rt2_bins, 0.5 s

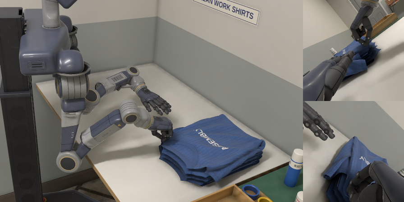R 428 -232 872, 26 6 -96, 94 20 27, 0, tips 16 48 118, 21 52 124, 5 43 118, -10 40 61, -21 40 55. L 442 -25 845, 18 -44 -88, -33 82 -47, 29, tips 56 -104 75, 27 -141 100, 4 -154 102, -18 -145 97, -40 -123 85. Base. Camera -3 -1368 1692, 27 84 -47, 96 -27 7

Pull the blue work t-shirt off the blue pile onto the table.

0 128 128 128 128 128 128 255 127 120 133 129 133 131 128 129 131 128 128 130 128 128 129 128 128 128 128 128 128 179 128 128 128 128 128 128 128 128 128 128 128 128 128 128 128 128 128 128
